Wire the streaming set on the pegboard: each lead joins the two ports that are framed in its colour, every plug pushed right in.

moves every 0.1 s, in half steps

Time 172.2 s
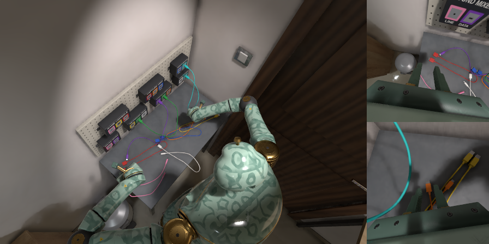C562 R556815430513586549597500475030e611731402 L455779321462587533565500576030e441712242

hold
hold
R498498499500500500500
hold
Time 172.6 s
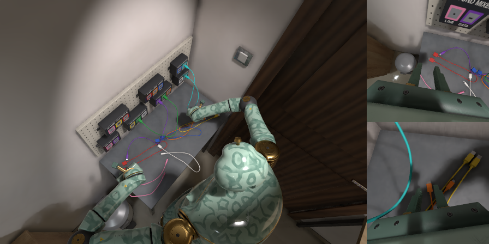C562 R555815430513586549597500475030e611731402 L455779321462587533565500576030e441712242

hold
hold
R506512500500506500495
R510526501500510500500
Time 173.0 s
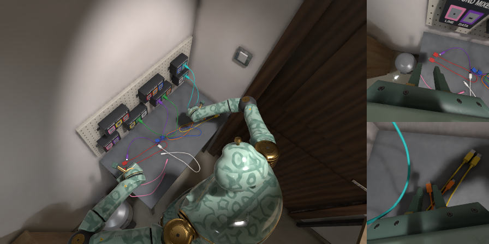C562 R556817430514587548596500472025e611732402 L455779321462587533565500576030e441712242

R506532502500508500500
R500528500
R501524498
R501518498
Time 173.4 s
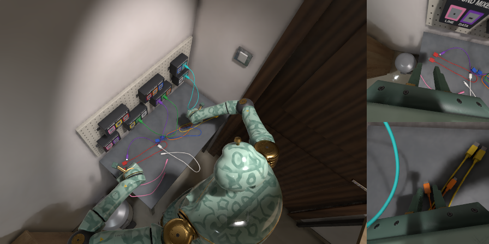C562 R557823431515586548595500470025e609735401 L455779321462587533565500576030e441712242

R500512500
R500508500
hold
hold
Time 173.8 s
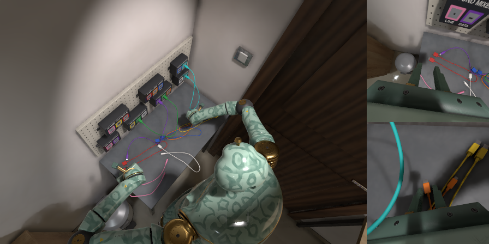C562 R556824430515586548595500470025e608736401 L455779321462587533565500576030e441712242

R502504501498500499475
hold
R502504501500500500500
hold
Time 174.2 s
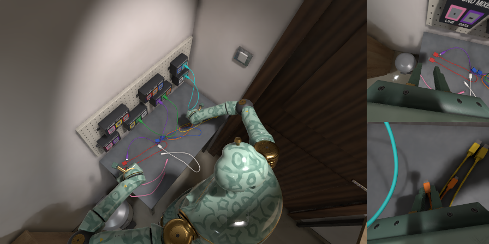C562 R556824430515586548595500470015e608736401 L455779321462587533565500576030e441712242

hold
hold
hold
hold
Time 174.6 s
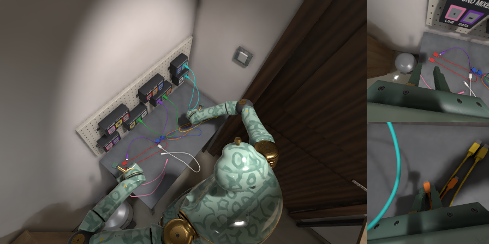C562 R556824430515586548595500470015e608736401 L455779321462587533565500576030e441712242

R517464490
R534426476e552452514
R553418465e567446512
R566426462501498498500
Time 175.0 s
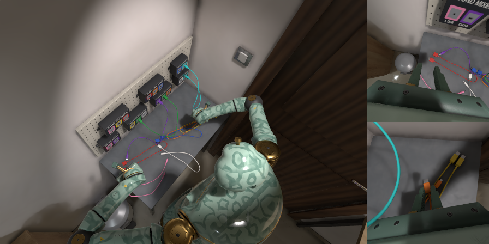C562 R565810425514587548596501471015e618729403 L455779321462587533565500576030e441712243

R549408478499484498500
R524380496498470499500
R506368500500458500500
R498366499501450498500
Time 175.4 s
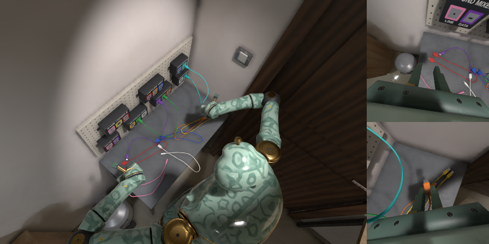C562 R569784423502587550600501496015e635717401 L455779321462587533565500576030e441712242

R492364500501446498500
R488364499500444500500
R483364493500446500500e543454481
R482362491500452500500
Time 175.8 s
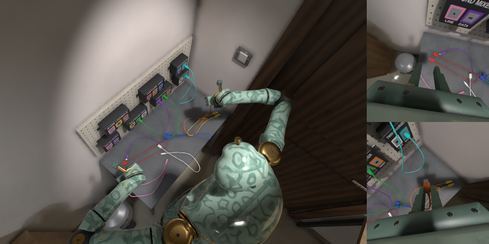C562 R566755423482587547594500535015e647707397 L455779321462587533565500576030e441712242

R478364490500464500500
R476364487500476500500
R475364487501488498500
R475368485502496501500
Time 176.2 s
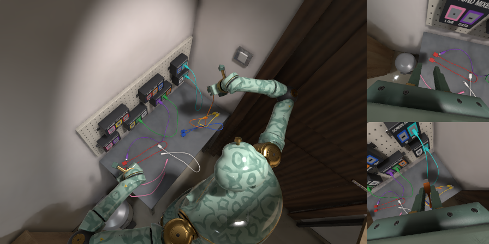C562 R561726420476587544587500549015e645698397 L455779321462587533565500576030e441712242

R471368484507500504500
R469368483511500505500
R467368483516500509500
R464368482522500512500
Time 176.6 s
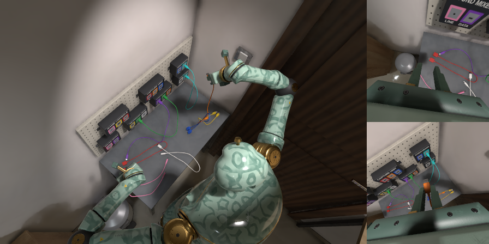C562 R554697417471581552587500549015e636683397 L455779321462587533565500576030e441712242

R462370481527500516500
R460368481531500517500
R458368480531500517500
R458368480530500519500
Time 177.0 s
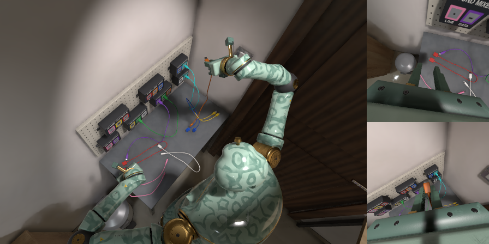C562 R544668413463564567587500549015e627670392 L455779321462587533565500576030e441712243

R458368480532500519500
R458368478531500517500
R464374482527500514500
R469382485524500513500
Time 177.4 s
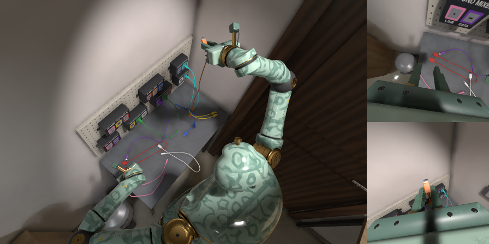C562 R536640408457544579587500548015e616658385 L455779321462587533565500576030e441712243

R477398492518498511500
R485418496512498508500
R494454500507500504500
hold
